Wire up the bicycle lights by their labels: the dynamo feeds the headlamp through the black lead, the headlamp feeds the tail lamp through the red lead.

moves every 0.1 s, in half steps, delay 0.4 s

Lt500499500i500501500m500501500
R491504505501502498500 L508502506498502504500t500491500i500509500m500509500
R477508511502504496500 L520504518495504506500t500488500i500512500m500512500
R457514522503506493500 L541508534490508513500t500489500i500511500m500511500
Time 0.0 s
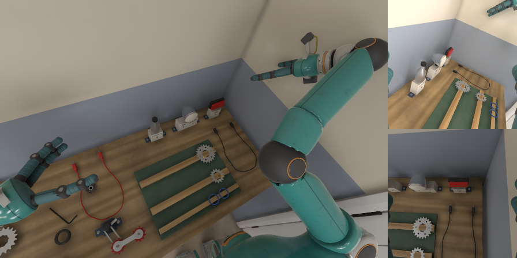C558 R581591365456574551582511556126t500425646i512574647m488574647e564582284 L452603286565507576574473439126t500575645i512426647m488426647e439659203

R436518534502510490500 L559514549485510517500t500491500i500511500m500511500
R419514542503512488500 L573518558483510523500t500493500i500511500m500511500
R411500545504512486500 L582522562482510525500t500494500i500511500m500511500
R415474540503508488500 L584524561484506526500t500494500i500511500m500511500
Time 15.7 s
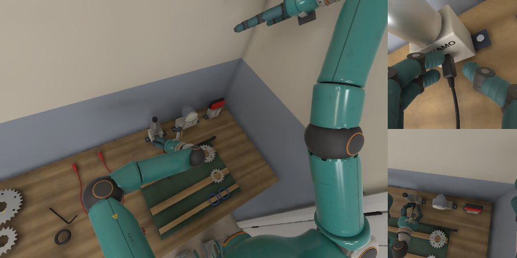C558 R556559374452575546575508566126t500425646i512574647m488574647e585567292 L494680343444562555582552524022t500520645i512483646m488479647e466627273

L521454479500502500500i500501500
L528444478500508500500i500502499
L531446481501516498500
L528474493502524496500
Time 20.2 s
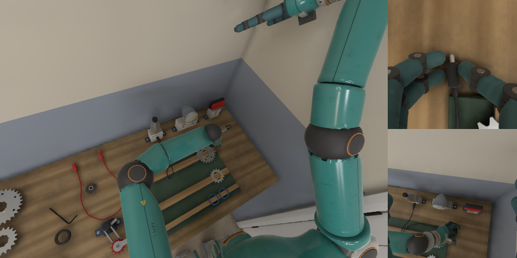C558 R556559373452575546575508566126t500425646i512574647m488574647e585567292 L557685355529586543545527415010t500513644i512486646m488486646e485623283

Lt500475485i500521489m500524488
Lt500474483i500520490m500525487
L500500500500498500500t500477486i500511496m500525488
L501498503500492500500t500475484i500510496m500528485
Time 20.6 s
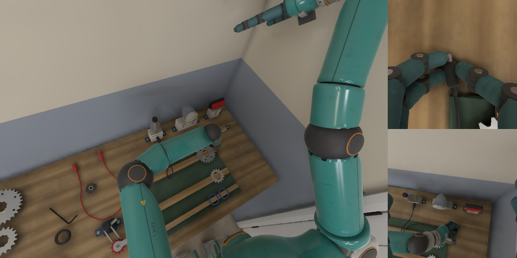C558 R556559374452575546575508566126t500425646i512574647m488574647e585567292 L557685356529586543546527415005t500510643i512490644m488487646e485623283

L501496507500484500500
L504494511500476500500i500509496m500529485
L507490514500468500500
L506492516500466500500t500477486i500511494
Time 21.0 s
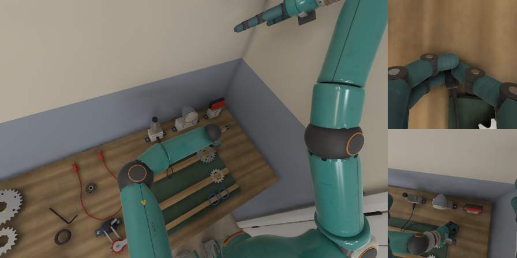C558 R556559374452575546575508566126t500425646i512574647m488574647e585567292 L557685356527586544548527416000t500508642i512498641m488487646e485623283

L505496518500466500500t500483491i500508496m500527487
L505502518500464500500t500487494i500504498m500524489
L508504517501464503500
L508504517501468503500
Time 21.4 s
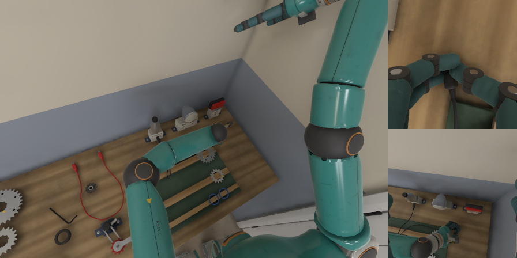C558 R556559374452575546575508566126t500425646i512574647m488574647e585567292 L558683359518586548565527429000t500506641i512499641m488486647e490621285

L507506514500470500500
L502508510500476500500t500484492i500506497m500525488
L501506507500486500500t500488495i500504498m500520492
L500504504500494500500t500496498i500502499m500507497
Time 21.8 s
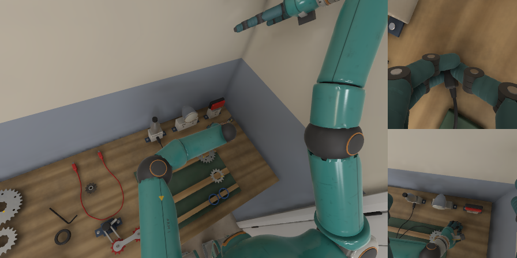C558 R556559374452575546575508566126t500425646i512574647m488574647e585567292 L559684363504586551581528448000t500507642i512499641m488486647e499621287

L502502501500498500500t500501500i500499500m500499500
L500502500t500502500i500498500m500498500
Lt500503500i500496500m500497500
Lt500504500i500495501m500497500
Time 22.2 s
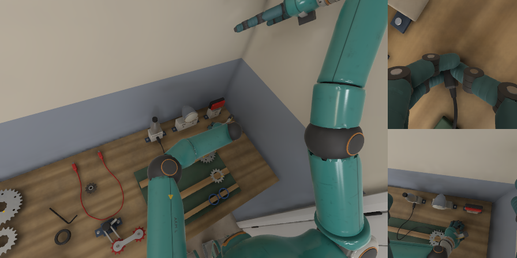C558 R556559373452575546575508566126t500425646i512574647m488574647e585567292 L559685364498586551587527458000t500507643i512499641m488486647e504622288

Lt500510501i500488503m500495499
Lt500512502i500487504
Lt500514503i500488504m500499500
Lt500513503
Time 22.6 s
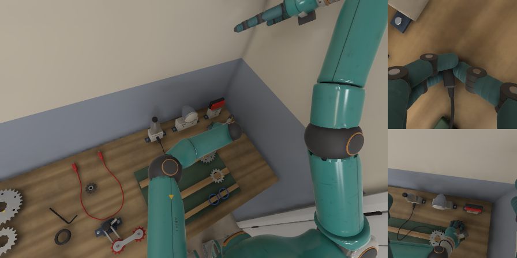C558 R556559374452575546575508566126t500425646i512574647m488574647e585567292 L559685364498586551587527458005t500511643i512495642m488482647e504622288

Lt500512503i500495501
L503506499t500512504
L503506499
L503502499504502500500t500511504
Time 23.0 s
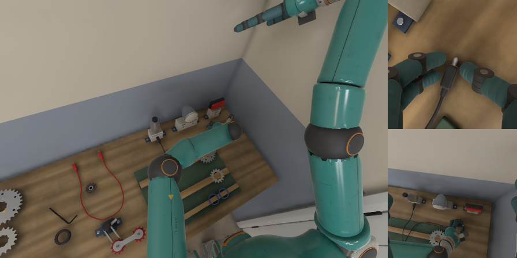C558 R556559373452575546575508566126t500425646i512574647m488574647e585567292 L558684364498586552587527459020t500518643i512483646m488479647e504621288

L503496497511504501500t500511504
L501488489518506499500
L500482480527506499500t500507502
L497480472530508501500t500501500e460482491
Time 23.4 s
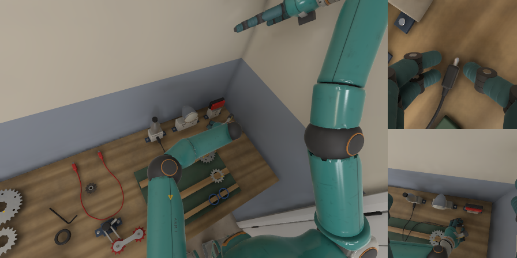C558 R556559373452575546575508566126t500425646i512574647m488574647e585567292 L558684364498585553587528459024t500522645i512480646m488480647e503621288

L496484470529508500500t500493498e465486490
L496492474521506498500t500491498e475492493
L499496482514504498500e485498495
L500500491t500496499e490504498
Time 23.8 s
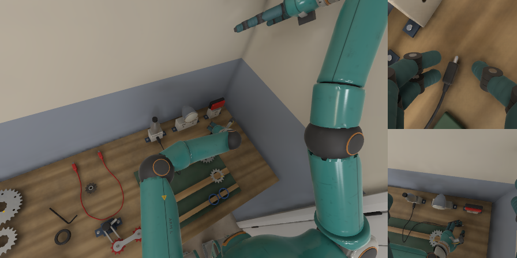C558 R556559374452575546575508566126t500425646i512574647m488574647e585567292 L558680361501574567584536460033t500530648i512480646m488480647e496618286

L499500497502502501500
hold
hold
L498500504500504500500
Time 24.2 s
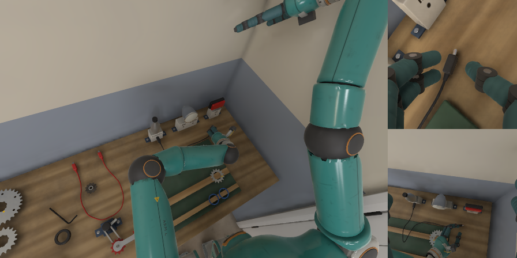C558 R556559374452575546575508566126t500425646i512574647m488574647e584567292 L558679357503566575584540462025t500522646i512480646m488480647e492617285

L495502506500510500500
L490506508500518500500
L488508512500526500500
L489512515500532500500
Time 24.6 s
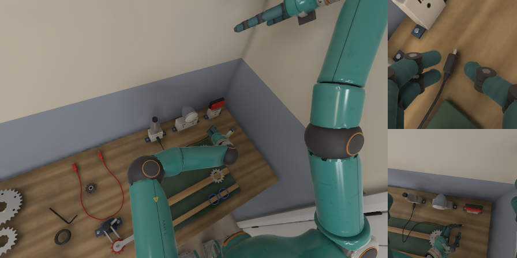C558 R556559374452575546575508566126t500425646i512574647m488574647e584567292 L558679357504566575583540460024t500521646i512480646m488480647e491618285

L489516515498534499500
L492516512501530498500
L497514507501524498500
L498510504500518500500
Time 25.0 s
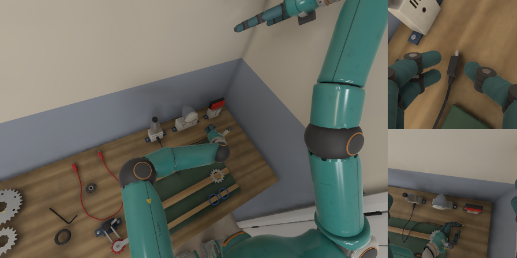C558 R556559374452575546575508566126t500425646i512574647m488574647e584567292 L556680360518566573574540446024t500521646i512480646m488480647e485618283

L501508503500512500500t500495500i500503501m500505500
L502508501i500504501m500506500
L500510500t500495500i500504500
L498510499t500497499i500503499m500503499
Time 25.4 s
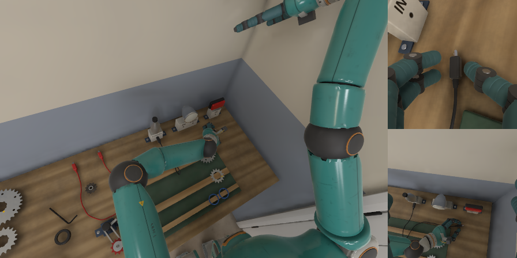C558 R556559374452575546575508566126t500425646i512574647m488574647e584567292 L555684362531566569563540433024t500521646i512480646m488480647e481619281

L497510501t500491497i500508497m500508497
Lt500486494i500512495m500512495
Lt500491496i500509497m500509496
Lt500491496i500506498m500511496
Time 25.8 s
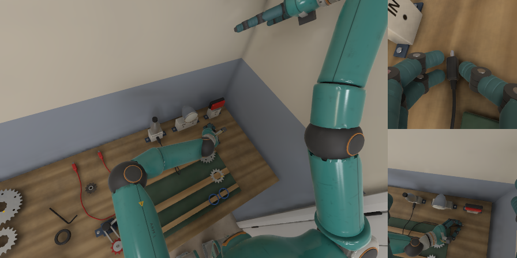C558 R556559373452575546575508566126t500425646i512574647m488574647e584567292 L556684361533565568561540432013t500514645i512484647m488485647e481619281

Lt500482490i500510495m500520491
Lt500475485i500515492m500526487
L500496500t500476485m500527487
L500488500t500477486i500511495m500529486
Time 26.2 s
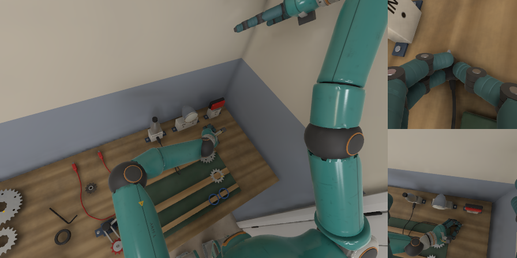C558 R556559374452575546575508566126t500425646i512574647m488574647e584567292 L555685362533565568561540432001t500509643i512495643m488487646e481620281

L499474502t500479487i500508496m500529486
L500464500t500484492i500504499m500525489
L500464500t500490496i500500501m500520492
L500470500t500494498i500497502m500517493e502470496
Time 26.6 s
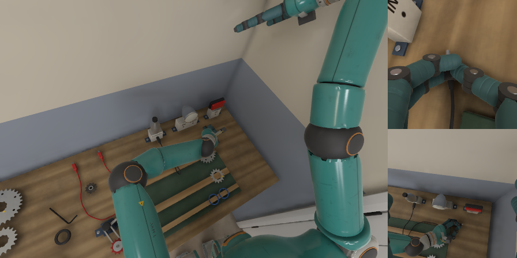C558 R556559374452575546575508566126t500425646i512574647m488574647e584567292 L555684362533565568561540432000t500506642i512501640m488486646e481619281

Lt500493497
L500494500t500491496
Lt500490495i500501500m500517493
hold
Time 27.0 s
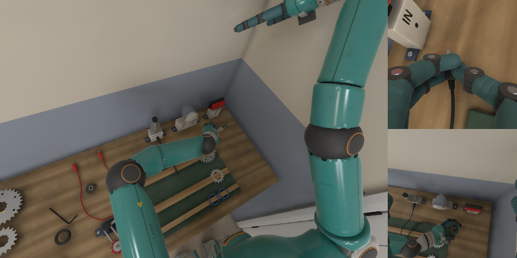C558 R556559374452575546575508566126t500425646i512574647m488574647e584567292 L555677362533565568561540432000t500508643i512499641m488487647e481613280

L500498500
L494490499500496500500
L484482497500488500500
L471470496500478500500
L462462496500472500500
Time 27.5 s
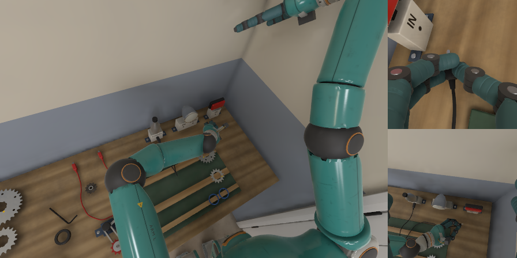C558 R556559374452575546575508566126t500425646i512574647m488574647e584567292 L555676362533565568561540432000t500508643i512499642m488487647e481612280

L459464492500468500500
L460472491499464502500
L463482490499462502500
L467492489500464500500e510488502
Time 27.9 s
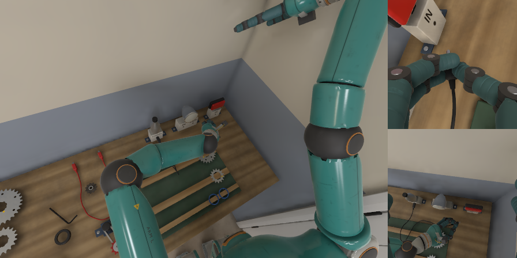C558 R556559374452575546575508566126t500425646i512574647m488574647e584567292 L549670361523565572571540442000t500508643i512499642m488487647e478609278

L472502489500464500500
L472508489502464501500
L475510486502464501500
L477512487499464502500
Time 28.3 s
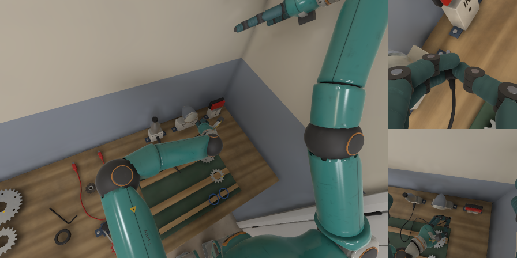C558 R556559374452575546575508566126t500425646i512574647m488574647e584567292 L541666358503565576584540463000t500508643i512499642m488487647e478606278

L480512486499464502500
L482514487500462500500
L482516487500462500500
L484516486500464500500t500490496m500518492
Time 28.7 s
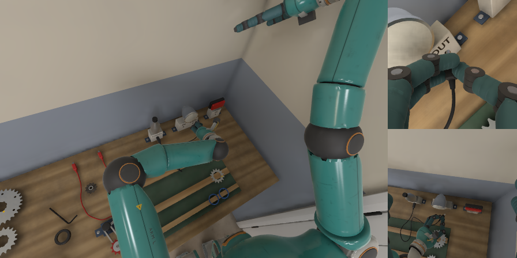C558 R556559374452575546575508566126t500425646i512574647m488574647e584567292 L535668355482565574591540487000t500508643i512499642m488487647e483607280

L485518489500466500500
L486522496501470503500
L484528506501476503500
L483532512500482500500
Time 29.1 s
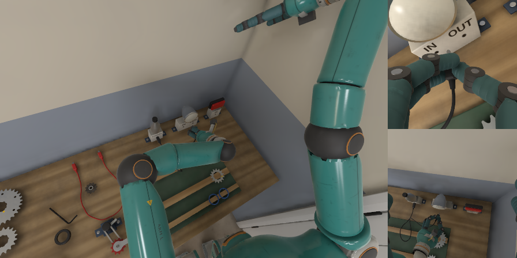C558 R556559374452575546575508566126t500425646i512574647m488574647e584567292 L530671352463565566591540512000t500508643i512499642m488487647e489610283

L487526514500490500500
L491518511500496500500
L497508507
hold
